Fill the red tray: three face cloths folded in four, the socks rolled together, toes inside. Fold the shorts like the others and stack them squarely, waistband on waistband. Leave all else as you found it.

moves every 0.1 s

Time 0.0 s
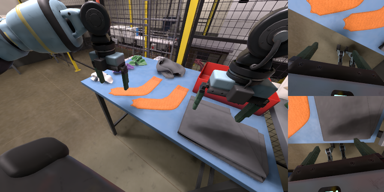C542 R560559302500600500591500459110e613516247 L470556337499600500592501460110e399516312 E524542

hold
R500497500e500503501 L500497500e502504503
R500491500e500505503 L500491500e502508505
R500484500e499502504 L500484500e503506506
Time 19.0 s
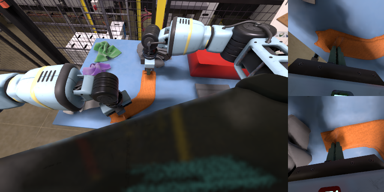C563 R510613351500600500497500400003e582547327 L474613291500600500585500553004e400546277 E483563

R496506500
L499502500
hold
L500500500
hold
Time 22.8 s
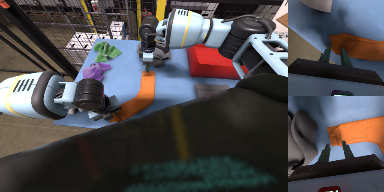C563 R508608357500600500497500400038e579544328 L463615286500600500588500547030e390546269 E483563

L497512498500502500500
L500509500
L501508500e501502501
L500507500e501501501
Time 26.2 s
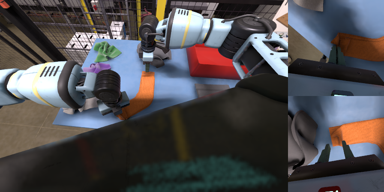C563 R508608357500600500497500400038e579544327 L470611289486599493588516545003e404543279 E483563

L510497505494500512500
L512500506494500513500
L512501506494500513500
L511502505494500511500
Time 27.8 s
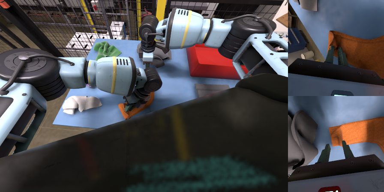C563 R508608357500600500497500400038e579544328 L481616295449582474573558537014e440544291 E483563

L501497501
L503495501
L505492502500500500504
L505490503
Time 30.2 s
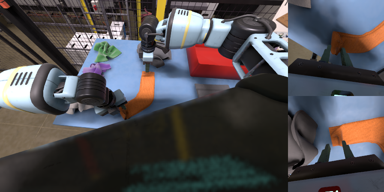C563 R508608357500600500497500400038e579544328 L474609292515598509587482546032e393542272 E483563

L495504499507499487500
L495504500507499487496e475510473
L494505500507499487500
L494505499507499487500
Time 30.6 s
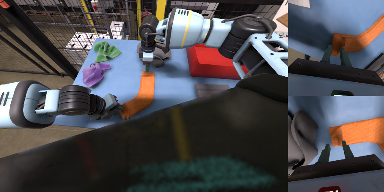C563 R508607357500600500497500400038e579544328 L472611292534592519581461544028e382547260 E483563

L495504499507499487500
L496504500506500489500
L499507501504500493500
L504510503
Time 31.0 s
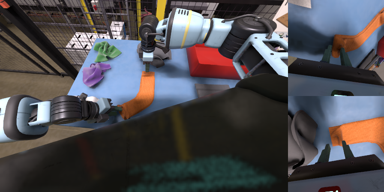C563 R508607357500600500497500400038e579544328 L471614292546585526574447541028e376552249 E483563

L506511504
L506510503
L503506501
L501502500500500500492
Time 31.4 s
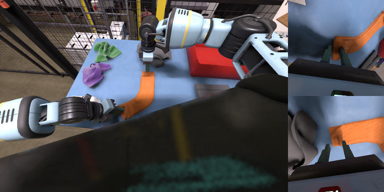C563 R508607357500600500497500400038e579544328 L473617293546585526574447541028e377555251 E483563

R500500500 L500501500
L500501500500500500488
L500501501
L500502501500500500493
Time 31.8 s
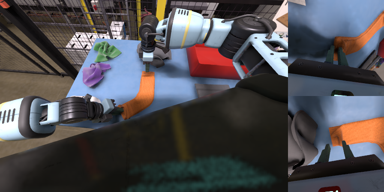C563 R508607357500600500497500400038e579544328 L473618293546585526574447541007e377556251 E483563

L501502500500500500493
L501502500500500500495
L500502500
hold
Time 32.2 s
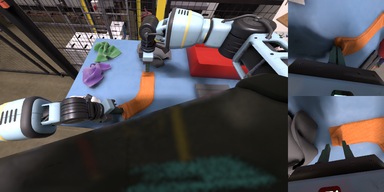C563 R508607357500600500497500400038e579544328 L473618293546585526574447541003e378556251 E483563

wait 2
L500501500
L500501500499500501500
L502497501496500506500e508491516
L504493502493500511500
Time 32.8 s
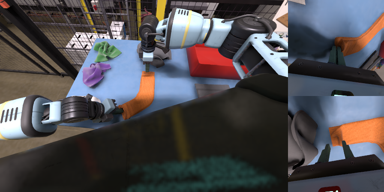C563 R508607357500600500497500400038e579544328 L473618293543587524576450542003e379555253 E483563

L505491502492500514500
L504490502493500514500
L502493501496500508500
hold
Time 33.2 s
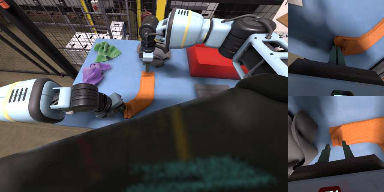C563 R508608357500600500497500400038e579544327 L474614294527595515583469546003e386549265 E483563

hold
L500500500500500500500
L501500500499500501500
L503497500497500506500
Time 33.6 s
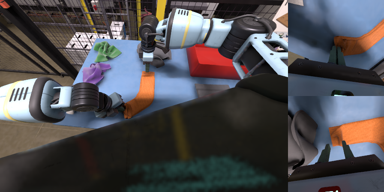C563 R508608357500600500497500400038e579544328 L475614294527595515583469547003e387549265 E483563

L505494500495500510500
L507493500493499512500e527485526
L507493500493499512500
L507493499493499512500
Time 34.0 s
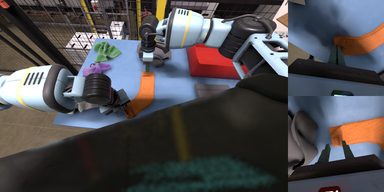C563 R508608357500600500497500400038e579544327 L477611294511599506586488549003e397543275 E483563

L507494499493500512500
L507497502493500512500
L507500504493499512500
L508500504493499512500
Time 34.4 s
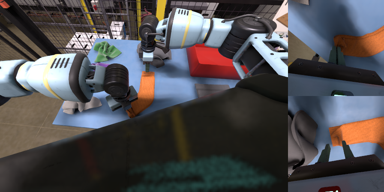C563 R508607357500600500497500400038e579544328 L480610295492600495586509550002e410540283 E483563

L508500504493499511500
L508501504494499511500
L508501504494500512500
L509504504493499513500
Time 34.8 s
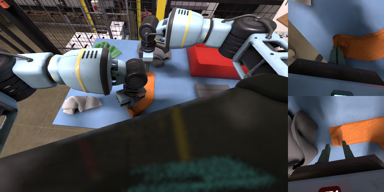C563 R508607357500600500497500400038e579544328 L484610297475596485582529549002e425540288 E483563

L509507504492498513500
L508508504491498513500e539505506
L507508503492498513500
L506510503494499511500
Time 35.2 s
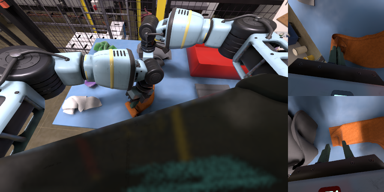C563 R508607357500600500497500400038e579544327 L487613298457586472572551547002e441542291 E483563

L505512502495500508500
L503508501497500504500
hold
hold
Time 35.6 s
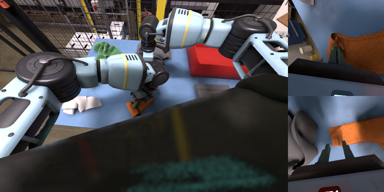C563 R508607357500600500497500400038e579544328 L489616299451581468568559544002e448546291 E483563

hold
L500499500500500500510
L500498501500500500512
L501498501
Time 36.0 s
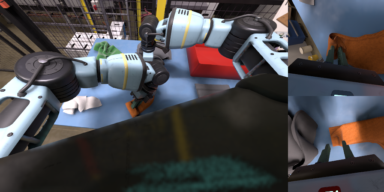C563 R508607357500600500497500400038e579544328 L489615299451581468568559544014e448546291 E483563

L501497501
L503494501
L505491502500500500504
L506490502
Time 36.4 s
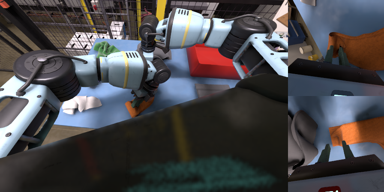C563 R508607357500600500497500400038e579544328 L490613300451581468568559544018e449544291 E483563

L505491502501500499504
L500493501504500495500
L495494498507500489505
L492495496508500486500
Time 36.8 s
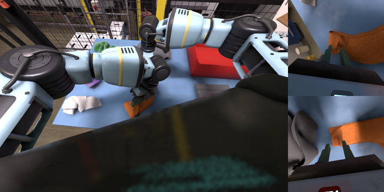C563 R508607357500600500497500400038e579544327 L490610300458587473573550547027e443541291 E483563

L492496496509500486504
L493495497509500487500
L493495497508499487505e464492493
L492496497508499486500
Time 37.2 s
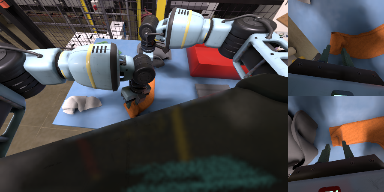C563 R508607357500600500497500400038e579544328 L487608298477596485581527553036e426538289 E483563

L492495496509500486504
L493495496509500486500
L493496497508500487500
L496498498505500492500
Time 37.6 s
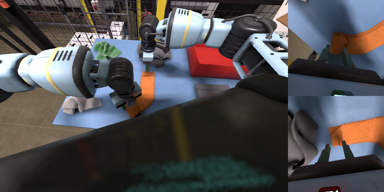C563 R508607357500600500497500400038e579544328 L484606296498600499584502555040e410538283 E483563

L499499499
hold
hold
L501507502500501500512
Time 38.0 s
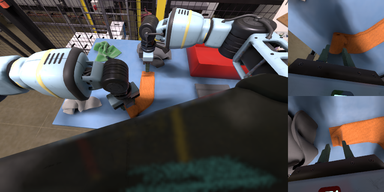C563 R508607357500600500497500400038e579544327 L483605296500600500584500555040e409538282 E483563

L502515505500502500524
L503518506500502500500
L503516505500502500500
L502515503
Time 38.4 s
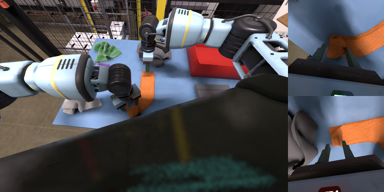C563 R508607357500600500497500400038e579544327 L485612298500600500585500552064e411543283 E483563

L501513501
L500513500
L500512500e503503501
L500507500e502500501
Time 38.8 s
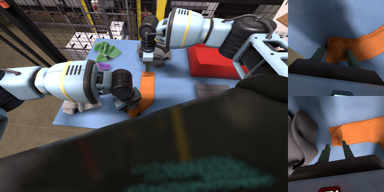C563 R508607357500600500497500400038e579544328 L485618299500600500585500552064e412546283 E483563

L500501500500500500493
L499500499
L498500499500500500491
L498501499
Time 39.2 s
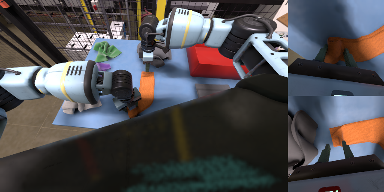C563 R508607357500600500497500400038e579544327 L485618298500600500585500552050e411545283 E483563

L498501499500500500490
L498500498500500500490
L498500499500500501492
L498500499
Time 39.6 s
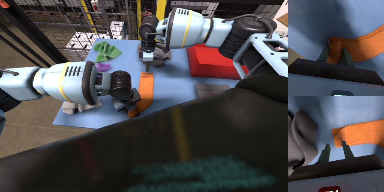C563 R508607357500600500497500400038e579544328 L484618298500600500586500552035e411545283 E483563

L498501499500500500490
L497501499
L497501499499500500492
L498500499
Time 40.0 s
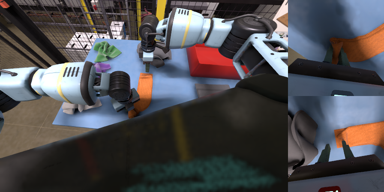C563 R508607357500600500497500400038e579544328 L483618297500600500586500552018e410545282 E483563

L499500499500500500500
L499501499
hold
hold
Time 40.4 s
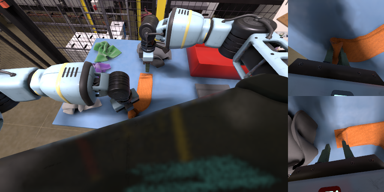C563 R508607357500600500497500400038e579544328 L482618297500600500586500552018e409545282 E483563

L500500500500500500503
hold
hold
L500501500500500500497
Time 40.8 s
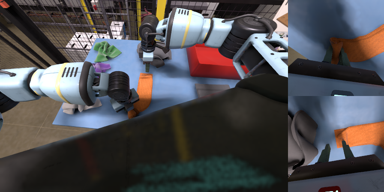C563 R508607357500600500497500400038e579544328 L482618297500600500586500552022e409545282 E483563

hold
hold
L500500500500500500491
L501500500500500500491
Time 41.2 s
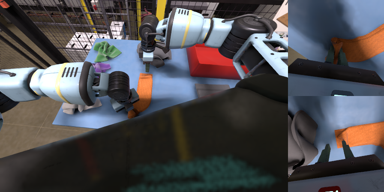C563 R508607357500600500497500400038e579544328 L482618297500600500585500552013e409545282 E483563

L501500501500500500494
L502501501500500500494
Le501508499
Le499515497
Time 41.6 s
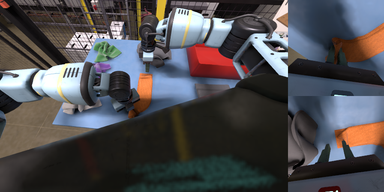C563 R508607357500600500497500400038e579544328 L483618297500600500586500552011e410547282 E483563

Le498519495
Le499515496
L500500501
L501500501
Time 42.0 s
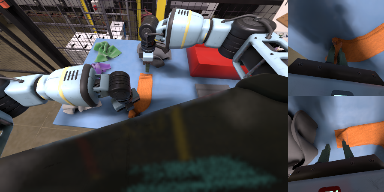C563 R508608357500600500497500400038e579544328 L483618298500600500585500552011e409552281 E483563

hold
L501499500498500503500
L501495501495500508500
L502491502493499511500
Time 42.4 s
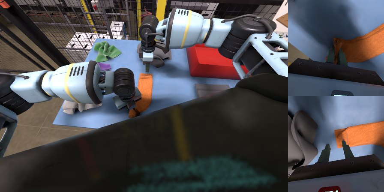C563 R508608357500600500497500400038e579544328 L484617298493600495585509552010e412551283 E483563

L503490501493499511500
L503492501493499512500e527487512
L504496502492499513500e531488512
L504498503492499513500
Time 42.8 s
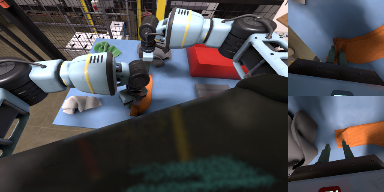C563 R508607357500600500497500400038e579544328 L485614299475595484580530551010e425546288 E483563

L504499502492500513500
L504499502492500513500e533497506
L504500502492499513500e534493505
L504501502493499512500e533494503
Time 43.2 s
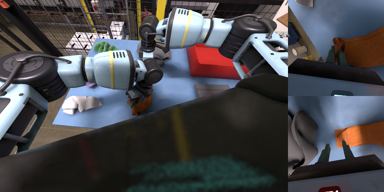C563 R508607357500600500497500400038e579544328 L487614300457586472572551547010e439545291 E483563

L503503502493500511500e530501501
L503505502493500511500
L503506501493500511500e527519497
L502504501495501508500e518518496
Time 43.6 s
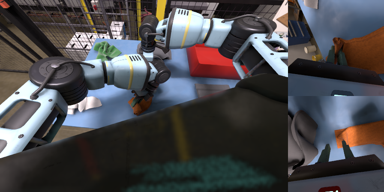C563 R508607357500600500497500400038e579544327 L488616300444574463562567541010e452549290 E483563

Le507509498
hold
L500500500
hold
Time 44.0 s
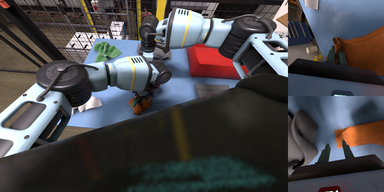C563 R508607357500600500497500400038e579544328 L488616301443573463562568540010e454551290 E483563

L500500500500500500510
L500499500
L500498501500499500505
L501498501
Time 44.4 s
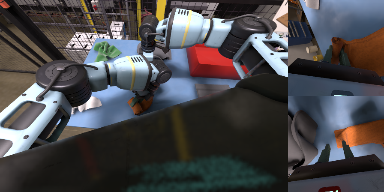C563 R508607357500600500497500400038e579544328 L488615301443573463561568540022e454551290 E483563

L501499500500500500500
hold
L500500500
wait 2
L502497502502500497500
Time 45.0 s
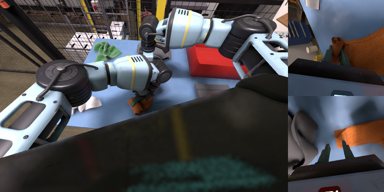C563 R508607357500600500497500400038e579544328 L488615301443573463561568540022e454551290 E483563

L505493503504500494500e494487503
L505492503504500494500e493483503
L505493503504500494503e493485502
L505492503504500493500
